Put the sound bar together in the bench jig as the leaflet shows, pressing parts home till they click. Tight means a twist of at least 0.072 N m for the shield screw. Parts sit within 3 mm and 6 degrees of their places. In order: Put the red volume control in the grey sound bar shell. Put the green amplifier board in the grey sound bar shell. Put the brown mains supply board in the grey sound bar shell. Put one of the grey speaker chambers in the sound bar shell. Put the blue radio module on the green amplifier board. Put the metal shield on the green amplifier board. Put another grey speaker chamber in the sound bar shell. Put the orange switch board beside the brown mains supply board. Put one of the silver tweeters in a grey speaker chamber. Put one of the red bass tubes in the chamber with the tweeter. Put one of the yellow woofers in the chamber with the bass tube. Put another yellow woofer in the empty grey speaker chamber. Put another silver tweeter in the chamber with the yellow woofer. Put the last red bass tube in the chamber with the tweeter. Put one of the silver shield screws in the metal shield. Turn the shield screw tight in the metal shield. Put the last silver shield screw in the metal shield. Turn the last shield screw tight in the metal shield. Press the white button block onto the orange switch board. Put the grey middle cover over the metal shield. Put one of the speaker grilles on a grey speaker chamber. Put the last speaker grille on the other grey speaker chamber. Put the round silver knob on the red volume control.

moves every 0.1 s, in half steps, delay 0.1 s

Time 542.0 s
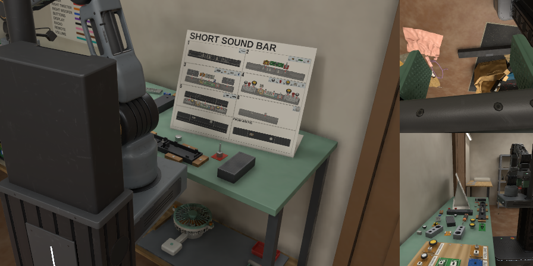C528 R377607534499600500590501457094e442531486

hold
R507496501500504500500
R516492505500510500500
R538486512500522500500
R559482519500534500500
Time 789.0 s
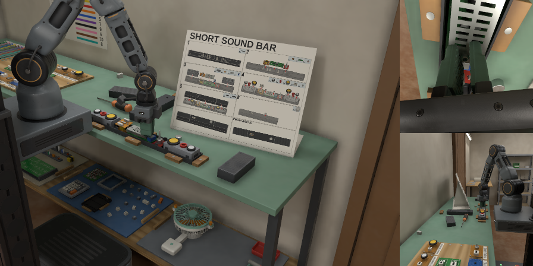C528 R461666566500600500523500597009e419542564

hold
R500500500500504500500
R500500500500526500500
R500500500500550500500
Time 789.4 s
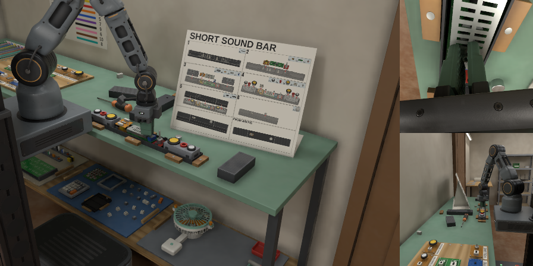C528 R461666566500600500524500597008e419542564

R500500500500582500500
R500500500500606500500
R501500502500616500500
R501500502500618500500
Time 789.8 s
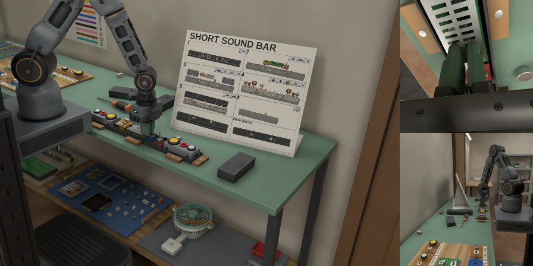C528 R461666566501600500564500577008e419542564

R501500502500620500500
R500500500500620500500
R501500502500620500500
R501500502500618500500
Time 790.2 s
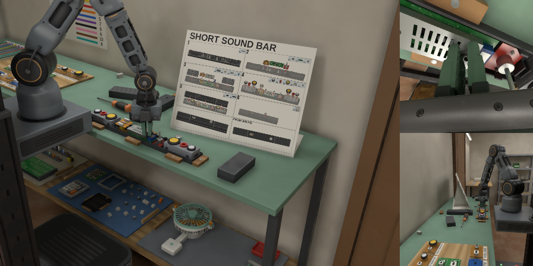C528 R461666566500600500599500489008e419542564

R503500500500620500500
R503500500500620500500
R503500500500620500500
R503500500500618500500
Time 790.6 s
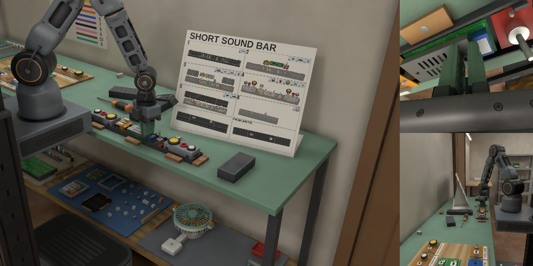C528 R461666566500600500563500423008e419542564

R503500500500618500500
R503500500500620500500
R502500499500620500500
R502500499500618500500
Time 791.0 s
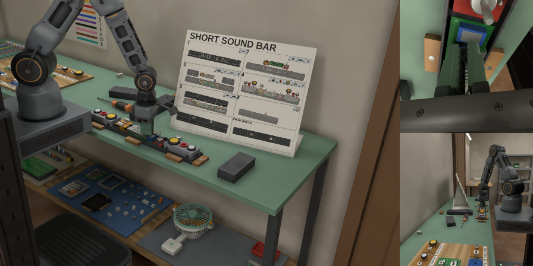C528 R461666566500600500470500405008e419542564

R502500499500618500500
R500500500500620500500
R500500500500620500500
R500500500500620500500
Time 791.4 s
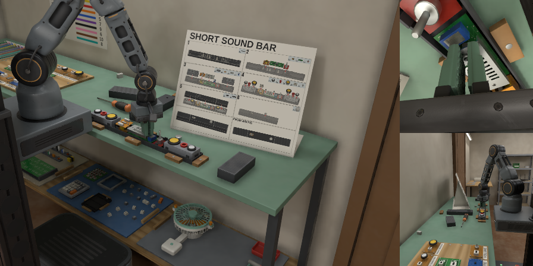C528 R461666566500600500412500452008e419542564

R500500500500618500500
R500500500500618500500
R500500500500620500500
R500500500500616500500
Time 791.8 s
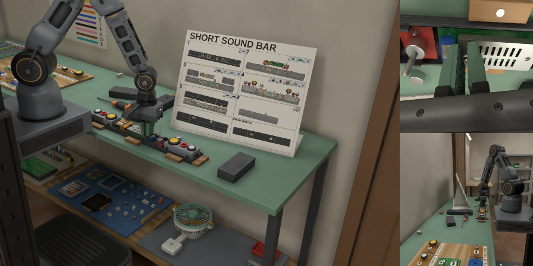C528 R461666566501600500407500537008e419542564

R500500500500594500500
R500500500500568500504
R500500500500538500500
hold
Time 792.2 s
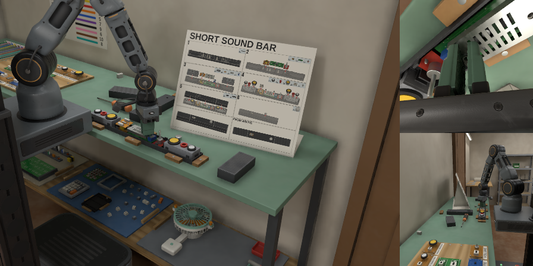C528 R461666566501600500463500593008e419542564

hold
hold
hold
R500500500500476500500
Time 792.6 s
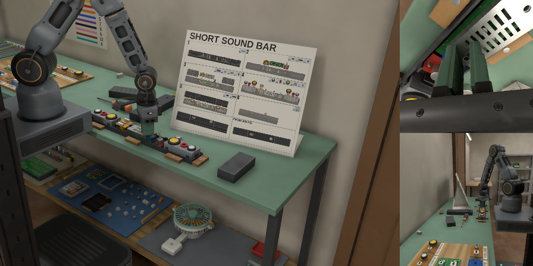C528 R461666566501600500468500595012e419542564

R500500500500448500500
R500500500500416500500
R500500500500394500500
R500500500500384500500
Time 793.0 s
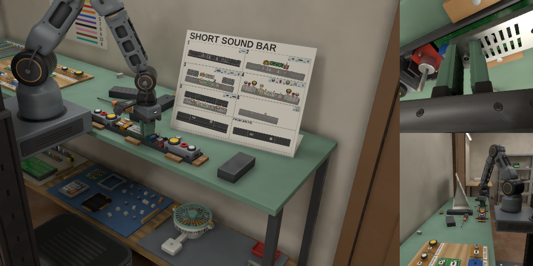C528 R461666566501600500430500571012e419542564

R500500500500382500500
R500500500500380500500
R500500500500380500500
R500500500500380500500
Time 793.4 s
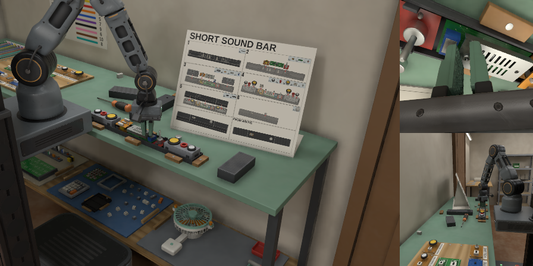C528 R461666566501600500400501491012e419542564

R500500500500382500500
R500500500500382500500
R500500500500382500500
R500500500500380500500
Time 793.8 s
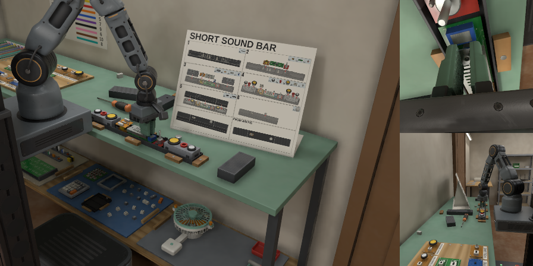C528 R461666566501600500443501418012e419542564

R500500500500380500500
R500500500500382500500
R500500500500382500500
R500500500500380500500
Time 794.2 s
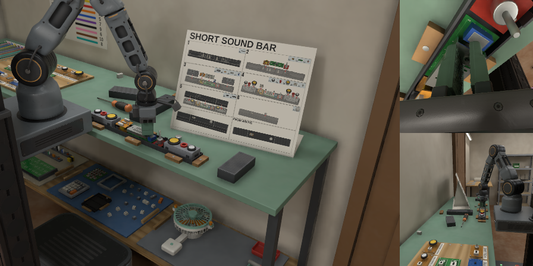C528 R461666566501600500527500404012e419542564

R500500500500380500500
R500500500500382500500
R500500500500382500500
R500500500500382500500
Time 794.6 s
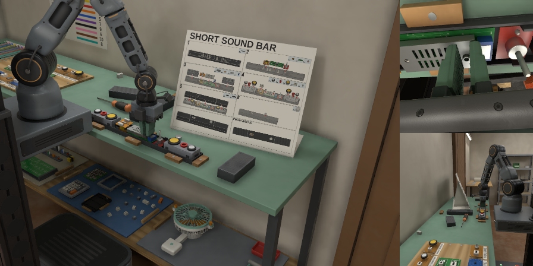C528 R461666566500600500592500460012e419542564

R500500500500380500500
R500500500500380500500
R500500500500380500500
R500500500502382499500
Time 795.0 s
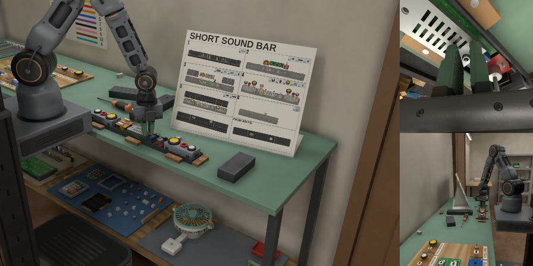C528 R461666566500600500589500546012e419542564

R500500500502386499500
R500500500500406500500
R500500500500432500497
R500500500500464500500
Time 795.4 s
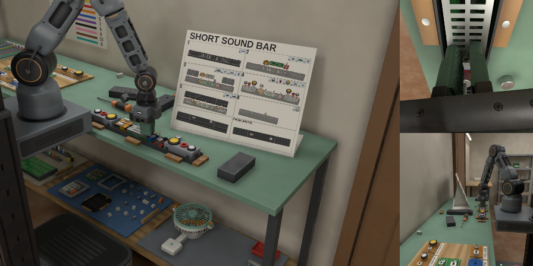C528 R461666566500600500533500594012e419542564

R500500500500488500500
hold
R500500500500500500497
hold
